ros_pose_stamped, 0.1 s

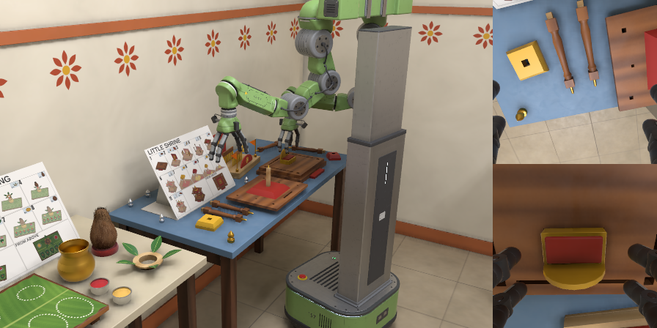R 361 1 117, 3 0 -100, -26 97 0, 93, tips 18 -55 147, 18 55 147, -18 54 147, -18 -54 147. L 181 564 259, 0 0 -100, 0 -100 0, 126, tips 18 74 147, 18 -74 147, -18 -74 147, -18 74 147. Base. Camera -1184 1826 895, 67 -66 -34, -70 -71 0
right_pose: {position: {x: 0.3613, y: 0.0014, z: 0.1165}, orientation: {x: -0.129, y: 0.992, z: 0.000, w: 0.014}}
right_gripper: {position: 0.0934}
right_thumb: {thumb_x: 0.0184, thumb_y: -0.0546, thumb_z: 0.1466}
right_index: {index_x: 0.0184, index_y: 0.0547, index_z: 0.1470}
right_middle: {middle_x: -0.0184, middle_y: 0.0539, middle_z: 0.1469}
right_ring: {ring_x: -0.0184, ring_y: -0.0545, ring_z: 0.1471}
left_pose: {position: {x: 0.1808, y: 0.5637, z: 0.2593}, orientation: {x: 1.000, y: 0.000, z: -0.001, w: 0.000}}
left_gripper: {position: 0.1261}
left_thumb: {thumb_x: 0.0184, thumb_y: 0.0740, thumb_z: 0.1466}
left_index: {index_x: 0.0184, index_y: -0.0741, index_z: 0.1465}
left_middle: {middle_x: -0.0184, middle_y: -0.0741, middle_z: 0.1465}
left_ring: {ring_x: -0.0184, ring_y: 0.0741, ring_z: 0.1465}
base: {forward: 0.0000, left: 0.0000, turn_left: 0.000}

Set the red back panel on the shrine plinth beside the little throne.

right_pose: {position: {x: 0.3612, y: 0.0016, z: 0.1331}, orientation: {x: -0.130, y: 0.992, z: -0.002, w: 0.011}}
right_gripper: {position: 0.0940}
right_thumb: {thumb_x: 0.0184, thumb_y: -0.0551, thumb_z: 0.1465}
right_index: {index_x: 0.0184, index_y: 0.0552, index_z: 0.1470}
right_middle: {middle_x: -0.0184, middle_y: 0.0549, middle_z: 0.1468}
right_ring: {ring_x: -0.0184, ring_y: -0.0548, ring_z: 0.1471}
left_pose: {position: {x: 0.1807, y: 0.5636, z: 0.2594}, orientation: {x: 1.000, y: 0.000, z: 0.000, w: 0.000}}
